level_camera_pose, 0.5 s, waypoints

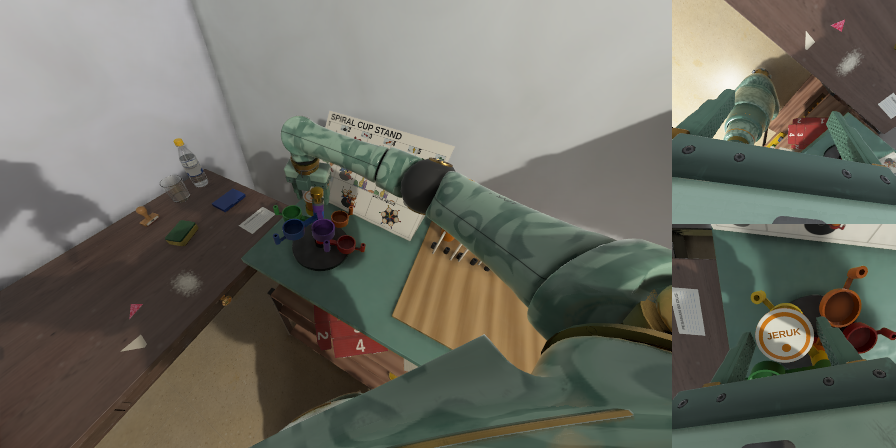R -68 442 500, 5 99 15, 96 0 -27, 74. L -472 232 73, 0 100 0, 11 0 99, 110. Base. Camera 579, 0 75 67, 100 0 0
R483610375505599515596500473074 L382558268500600500511500599110 B500500500

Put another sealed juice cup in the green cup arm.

R484598375505599514596500472074
